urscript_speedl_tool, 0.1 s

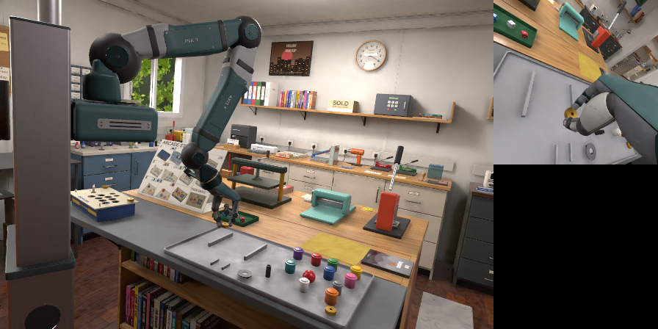R -35 344 949, 0 100 -1, 90 0 43, 8, tips 15 30 124, 15 63 125, 7 44 63. Base. Camera 452, 1 16 99, 100 -9 0

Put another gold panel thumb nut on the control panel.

speedl(in_tool([0.220, -0.055, -0.007, -0.03, 0.08, -0.68]), a=5)
rq_move(255)
set_thumb([0.000, 0.000, 0.000])
set_index([0.000, 0.000, 0.000])
set_middle([0.000, 0.000, 0.000])
set_base([0.000, 0.000, 0.00])
